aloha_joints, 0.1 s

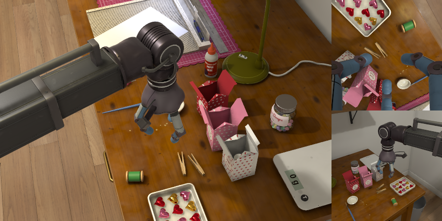R joints -64 123 107 0 -90 -90, 348 601 192, 0 0 -100, -90 44 0, 54, tips 0 -35 146, 30 18 147, -30 17 147. Torso joints 708. Camera 695 34 1005, -34 57 -75, 88 48 -4
[-1.110, 0.123, 0.107, 0.000, -1.566, -1.573, 0.38, 0.000, -0.035, 0.146, 0.030, 0.018, 0.147, -0.030, 0.017, 0.147, 0.708]

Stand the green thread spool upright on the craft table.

[-1.120, 0.115, 0.099, 0.000, -1.567, -1.764, 0.38, 0.000, -0.035, 0.146, 0.030, 0.018, 0.147, -0.030, 0.018, 0.146, 0.708]
